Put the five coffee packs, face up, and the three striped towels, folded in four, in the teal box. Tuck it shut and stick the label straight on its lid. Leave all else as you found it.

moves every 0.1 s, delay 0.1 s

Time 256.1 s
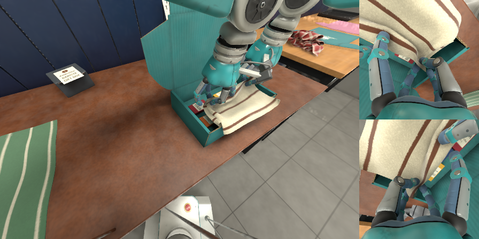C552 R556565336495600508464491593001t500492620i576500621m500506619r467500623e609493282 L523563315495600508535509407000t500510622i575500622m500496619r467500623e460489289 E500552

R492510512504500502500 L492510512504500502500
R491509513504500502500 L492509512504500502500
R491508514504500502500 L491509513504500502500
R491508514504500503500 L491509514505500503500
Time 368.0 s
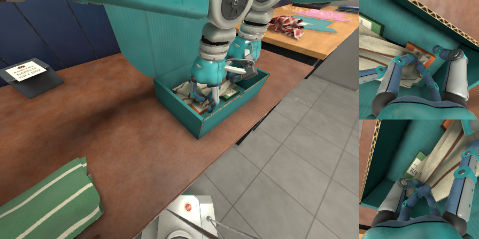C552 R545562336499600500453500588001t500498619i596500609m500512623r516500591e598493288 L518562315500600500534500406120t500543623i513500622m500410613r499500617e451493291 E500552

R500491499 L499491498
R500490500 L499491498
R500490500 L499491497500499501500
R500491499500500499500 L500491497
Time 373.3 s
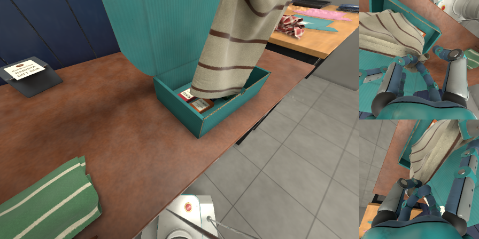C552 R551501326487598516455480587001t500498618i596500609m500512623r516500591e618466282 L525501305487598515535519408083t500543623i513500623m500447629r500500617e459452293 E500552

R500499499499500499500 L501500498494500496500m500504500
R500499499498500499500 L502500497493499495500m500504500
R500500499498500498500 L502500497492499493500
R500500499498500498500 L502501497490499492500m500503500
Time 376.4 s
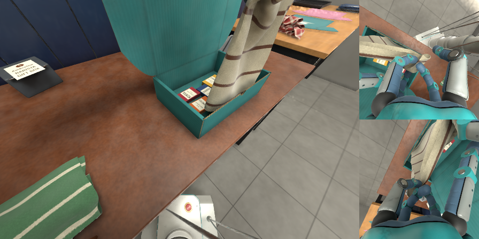C552 R551503326495600506451492587001t500498618i596500609m500512623r516500591e614465285 L529504301521595476539469413062t500543623i513500623m500468623r500500617e448466297 E500552

R495497500500499499500 L503501495509497510500
R496497500500499498500 L503500496510496511500
R497498500500499498500 L503499496510496512500
R498498500500499499500 L503499496509496511500
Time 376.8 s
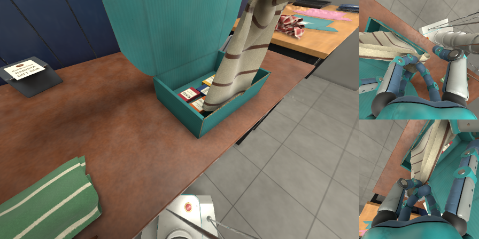C552 R549503327494600507447491584001t500498618i596500609m500512623r516500592e613465286 L530505300510599491546487412062t500543623i513500623m500468623r500500617e454460296 E500552

R498498500501499500500 L502499496509496509500
R497499500501498500500 L501499497509496509500
L502499496508497508500
R499499499501498500500 L502499497508497507500
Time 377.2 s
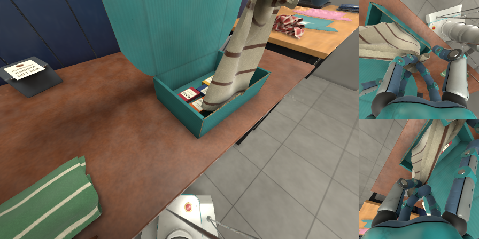C552 R548503327494600507445490583001t500498618i596500609m500512623r516500592e612465286 L531505299496600505552506415062t500543623i513500623m500468623r500500617e461455293 E500552

R499498499501498500500 L501498497506498505500
R498498500 L501498498503499503500
R498498500500499500500
L500499499501500500500
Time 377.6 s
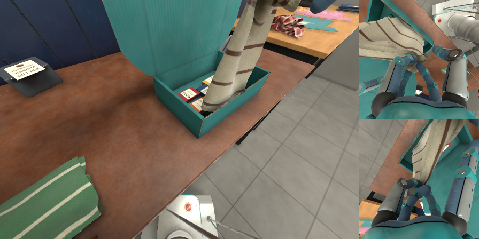C552 R548503327493599508443490582001t500498618i596500609m500512623r516500592e612465286 L531505299489599512554516417062t500543623i513500623m500468623r500500617e464453292 E500552

hold
hold
hold
hold
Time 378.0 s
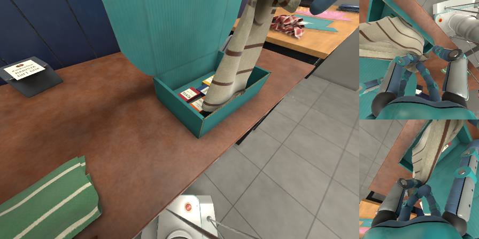C552 R548503327493599508443490582001t500498618i596500609m500512623r516500592e612465286 L531505299490599513554516417062t500543623i513500623m500468623r500500617e464453292 E500552

hold
R499501500 L499501500
R499503501501501501500 L497503502500500501500
R498506503 L495505504501500501500
R497508504502501501500 L494507505501501501500
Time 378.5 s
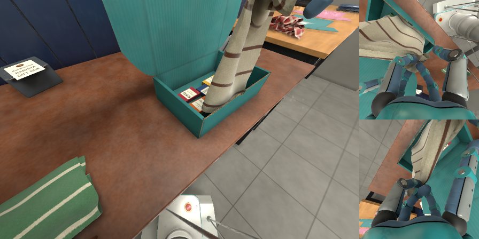C552 R547505328493599509444489582001t500498618i596500609m500512623r516500592e611466286 L530507300489598513553517417062t500543623i513500623m500468623r500500617e463454292 E500552

R495509505502501502500 L493509505501501501500
R495509505502501502500 L492510507502501501500
R495510506503501502500 L492510508502501502500
R495511506503501503500 L492510508502501502500
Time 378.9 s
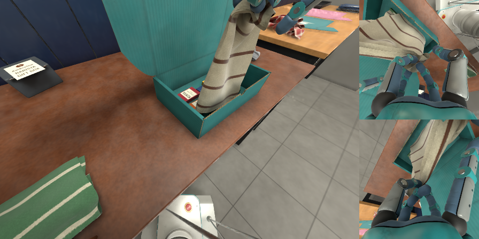C552 R545510331490599512445484582001t500498618i596500609m500512623r516500592e611469287 L526511303487598516552520417062t500543623i513500623m500468623r500500617e461456293 E500552

R495510506503500503500 L492510507502501502500
R495510506503500502500 L492510507
R494510506503501502500 L492510508501501502500
R494510506503501503500 L492510508502502502500
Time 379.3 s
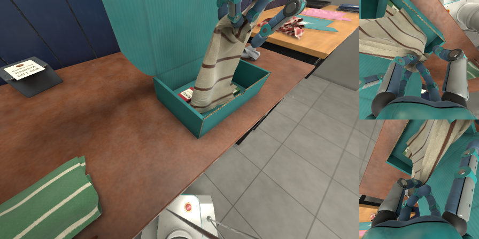C552 R542515334487598516447479582001t500498618i596500609m500512623r516500592e610473287 L523516307484597518550523416062t500543623i513500623m500468623r500500617e459458294 E500552

R495510506503501503500 L492510508502502502500
R495510506503501502500 L492510508502501502500
R494509506503501502500 L491510508502501502500
R494509507503501503500 L491510508502501502500
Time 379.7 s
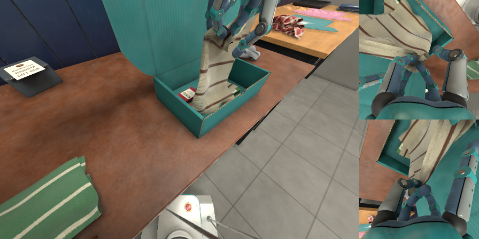C552 R540520338483596521449473582001t500499618i596500609m500512623r516500592e609477287 L519522311482596521547527416062t500543623i513500623m500468623r500500617e457460295 E500552

R494510507503501503500 L492509508502501502500
R495510506503501503500 L492509508502501502500
R494509506503501503500 L492509508502502502500
R494509507503501503500 L492510508502502502500
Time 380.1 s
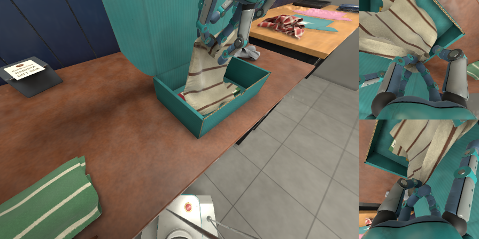C552 R537525341479595525452468581001t500499618i596500609m500512623r516500592e608481287 L515526316479595524544531416062t500543623i513500623m500468623r500500617e455462296 E500552

R494510507503501503500 L492510508502501502500
R494509507503501503500 L491509509503501502500
R494509507503501503500 L491509509503502503500
R494509507503501503500t500504498 L492509508502502503500
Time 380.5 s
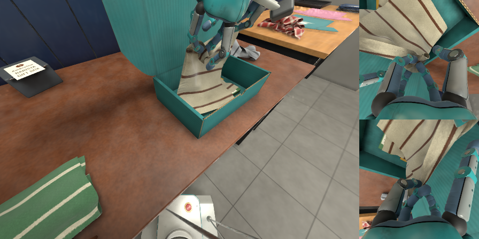C552 R534530345476592529454462581000t500499618i596500609m500512623r516500592e606484287 L512531320477593528541536416062t500543623i513500623m500468623r500500617e454464296 E500552

R494509507504501503500 L492509508502501502500
R494509507504501503500 L492508508502501502500
R494508506503501503500 L492507508502501503500
R495506505503501503500 L494506506502501502500
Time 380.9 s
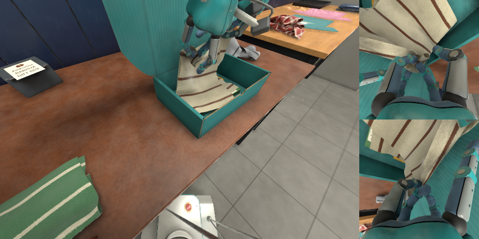C552 R532534348472590534458456579000t500499619i596500609m500513623r516500592e605488286 L508535324474591531538540416062t500543623i513500623m500468623r500500617e453466296 E500552

R497503503 L496505504502501501500
R497502502501500501500 L496503503501501501500
hold
hold
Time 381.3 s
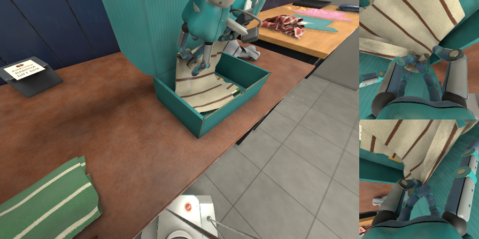C552 R530536350470588536459454579000t500499619i596500609m500513623r516500592e604490286 L507537326473590533536541417062t500543623i513500623m500468623r500500617e453467296 E500552

hold
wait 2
R501501499 L501501498
R502504498499500499500 L502503497499500499500
R503506496497500497500 L502506496498500498500
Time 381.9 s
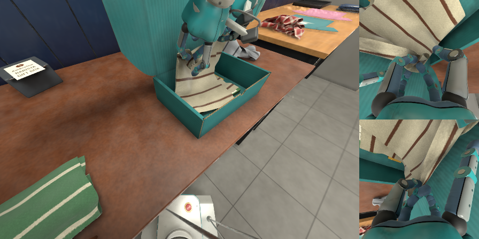C552 R531537349471589536459454579000t500499619i596500609m500513623r516500592e604490286 L507538326473591533537541416062t500543623i513500623m500468623r500500617e453467296 E500552

R503507495496500497500 L502508495497500498500
R504509494496500497500 L502510495496500497500
R505511493495501496500 L504511494496500497500
R506511493495501496500e498498502 L504510493496500497500
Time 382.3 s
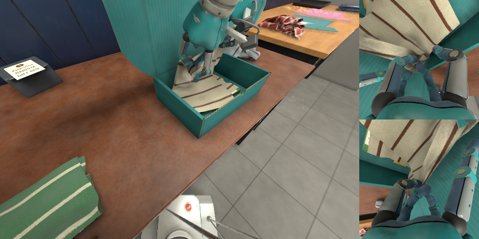C552 R532541347475592530457461581000t500499619i596500609m500513623r516500592e603491286 L508542324477593528538535415062t500543623i513500623m500468623r500500617e453471296 E500552

R505510493496500496500 L504510493496501496500
R506509492496500496500 L504510493496501496500
R507509491495501496500 L504510493496500497500
R507509491495501497500 L504509493495500497500
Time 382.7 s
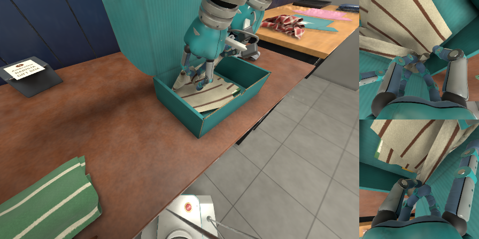C552 R535546344481595524455470584000t500499619i596500609m500513623r516500592e603490287 L510547321482596522539528412062t500543623i513500623m500468623r500500617e452474296 E500552

R507508491495501497500 L504509493495500496500
R507508491495501496500 L504509493496501496500
R507509491496500496500 L504508494496501497500
R508509491496500496500 L505508493496500497500
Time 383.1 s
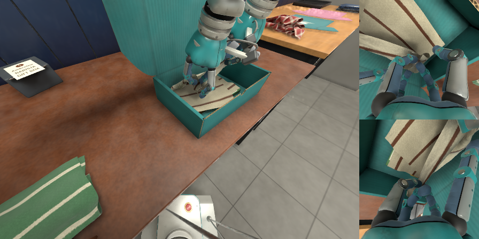C552 R538551340486598517455479587001t500499619i596500609m500513623r516500592e603491286 L512552318487598516540519410062t500543623i513500623m500468623r500500617e451478295 E500552

R508508491495500496500 L505508493496500497500
R507507491494500496500 L504507493496501497500
R507507490494500495500 L504506492496501497500
R508507490495500495500 L505506492496501497500
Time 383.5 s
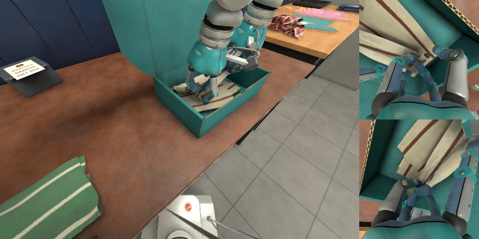C552 R542555336492599509453489588001t500499619i596500609m500513623r516500592e602492286 L514556315492599509540512409062t500543623i513500623m500468623r500500617e451481295 E500552

R508507490495500495500 L505506493496500497500
R507508492495500496500 L504507494496500496500
R505510494496500497500 L503508495496501496500
R502510497 L501508497497500497500
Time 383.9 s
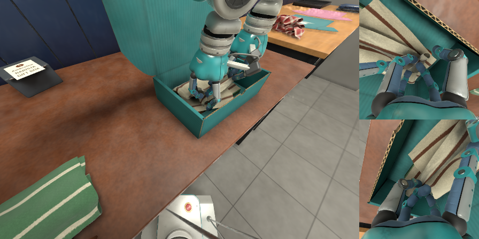C552 R545559332499600501453498588001t500499619i596500609m500513623r516500592e601493286 L517560313497600503539504408062t500543623i513500623m500468623r500500617e451485294 E500552

R499508501 L500508499497500498500
R498505503 L499506500
R498503502 L499503500499500499500
R499501501
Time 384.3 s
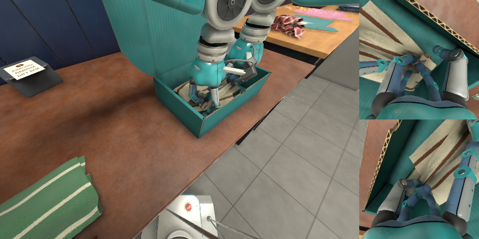C552 R544563332500600500453500588001t500499619i596500609m500513623r516500592e599495286 L517563313500600499539500408061t500543623i513500623m500468623r500500617e450487293 E500552

hold
hold
R500500499 L499500499500499500500
R500501498 L499501499500498500500
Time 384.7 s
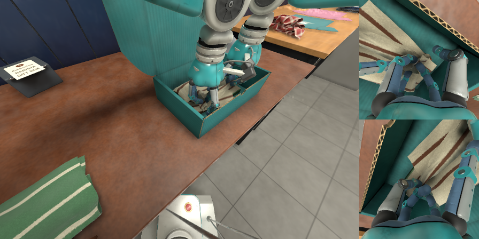C552 R544564332499600500453500588001t500499619i596500609m500513623r516500592e599495286 L517563313501600499540499408061t500543623i513500623m500468623r500500617e450487293 E500552

R500502498 L498502498500498500500
R500502498 L499502498500498500500
hold
hold
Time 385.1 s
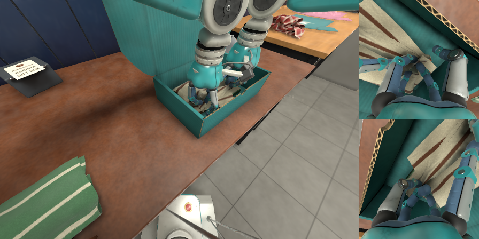C552 R544565332499600500453500588001t500499619i596500609m500513623r516500592e599496286 L516564312501600499542499409061t500543623i513500623m500468623r500500617e450488293 E500552

L499500499
hold
Li504500500r495500504
Lr496500501
Li504500500r496500500
Li504500500r496500500
Li505500500r496500501
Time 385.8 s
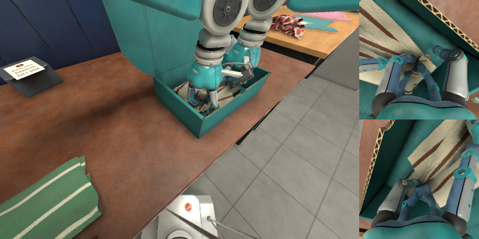C552 R544565332500600500453500588001t500499619i596500609m500513623r516500592e599496286 L516564312501600499542499409061t500543623i517500622m500469623r496500617e450488293 E500552

Li506500501r495500501
Lr495500501
Li504500501r494500502
Lr494500502
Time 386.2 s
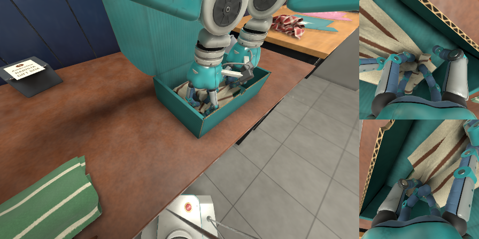C552 R544565332500600500453500588001t500499619i596500609m500513623r516500592e599496286 L516564312501600499542499409061t500543623i520500622m500469623r491500619e450488293 E500552

Lr494500502
Lr494500502
Lr494500501
L500499499r494500501
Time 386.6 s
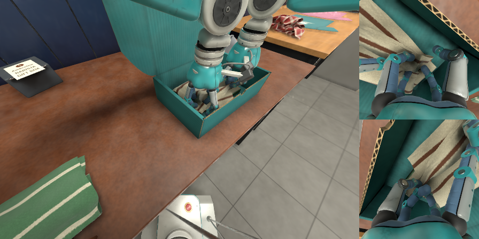C552 R544565332500600500453500588001t500499619i596500609m500513623r516500592e599496286 L516564312501600499542499409061t500543623i521500623m500469623r484500621e450488293 E500552

Rt500493502m500504500 Lr494500501
Lr493500501
Rt500493502 Lr493500501
Rt500493501m500504500 Lr493500501
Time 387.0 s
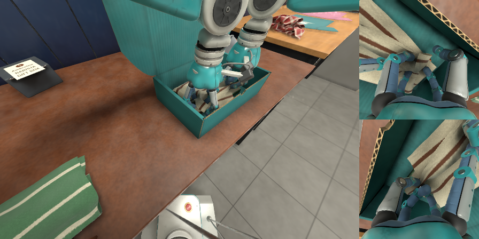C552 R544565332500600500453500588010t500492621i596500609m500516623r516500592e599496286 L516564312501600499542499409061t500543623i521500623m500469623r476500622e450488293 E500552

Rt500493501m500504500 Lr493500501
Rt500493501m500504500 Lr493500501
Rt500492501m500505500
Rt500491502m500505500
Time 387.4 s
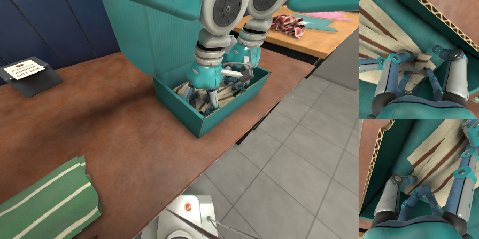C552 R544565332499600500453500588023t500484622i596500609m500520623r516500592e599496286 L516564312501600499542499409061t500543623i521500623m500469623r469500623e450488293 E500552

Rt500493501m500505500 Lr498500500
Rm500506501
Rm500506501
Rm500505500
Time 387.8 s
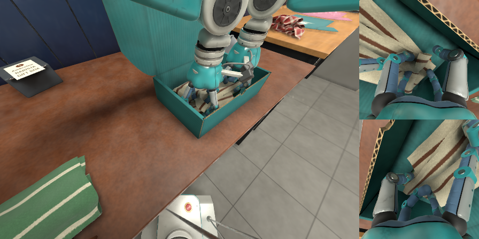C552 R544565332499600500453500588036t500477623i596500609m500526623r516500592e599496286 L516564312501600499542499409061t500543623i522500623m500469623r467500623e450488293 E500552

hold
R500498499m500502500
R500495500 L499496500
R500491500 L499492501
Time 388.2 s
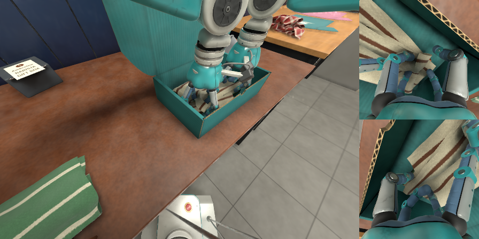C552 R544564332499600500453500588040t500477623i596500609m500529623r516500592e599496286 L516564312501600499542499409061t500543623i522500623m500469623r467500623e449488293 E500552

R500487501 L499488501
R500484502 L498484501
R500481502 L498481501
R499480501 L499479500e496492503
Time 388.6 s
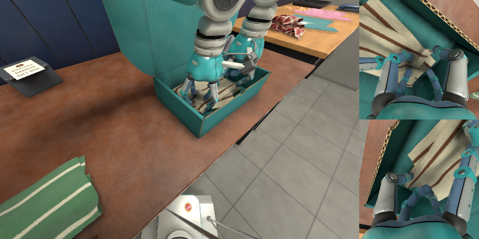C552 R544558333499600500453500588040t500477623i596500609m500530623r516500592e600493287 L516558313501600499542499409061t500543623i523500623m500469623r467500623e448484295 E500552

R498480501 L498478498e493493503
R497481502501500501500 L497478496
R497482501502500501500 L495478495
R498483501502500502500 L495478494
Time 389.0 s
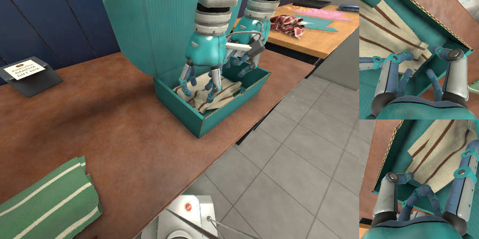C552 R543550334499600501453498588040t500477623i596500609m500530623r516500592e600489288 L514549312501600499542499409061t500543623i523500623m500469623r467500623e444480297 E500552

R497484501503500502500 L494480492
R497485501503500502500 L493481491
R496487500503500503500 L492481491
R496488500503500503500 L493482490
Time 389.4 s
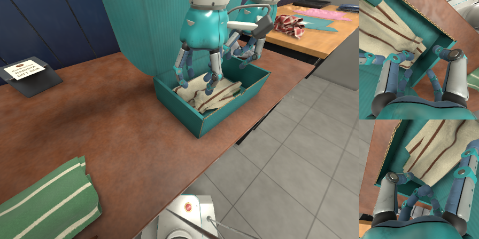C552 R542544335495600506453492588040t500477623i596500609m500530623r516500592e602487288 L511541309501600499542499409061t500543623i523500623m500469623r467500623e440475298 E500552

R497490500503500502500 L494484490
R497492500503500502500 L495487490
R497494499502500502500 L495490492
R498496499502500501500 L497493494
